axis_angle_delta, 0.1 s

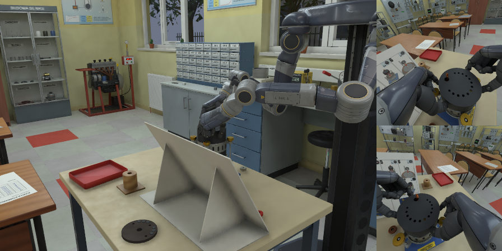R 517 -185 1006, 24 41 -88, 86 -50 0, 31, tips 14 15 125, 14 78 126, 6 44 74, -10 40 66, -22 40 59. L 572 -89 1006, -23 -41 -88, -87 50 0, 31, tips 14 -15 124, 14 -78 125, 6 -44 74, -10 -40 66, -22 -39 59. Base. Camera 1110 864 1360, -41 -87 -28, -90 43 -3

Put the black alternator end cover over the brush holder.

right position: -0.2 0.4 0.0; rotation: -0.02 0.03 -1.00 2.3; gripper: 3.0; thumb: 0.1 0.1 0.0; index: 0.0 -0.1 0.0; middle: -0.1 0.0 0.0; ring: 0.0 0.0 0.0; little: 0.0 0.0 0.0
left position: 0.0 -0.3 0.0; rotation: 0.01 0.01 -1.00 2.8; gripper: 3.1; thumb: 0.1 0.0 0.0; index: 0.1 0.0 0.0; middle: 0.0 0.0 -0.1; ring: 0.0 0.0 0.0; little: 0.0 0.0 0.0
base: 0.0 0.0 0.0
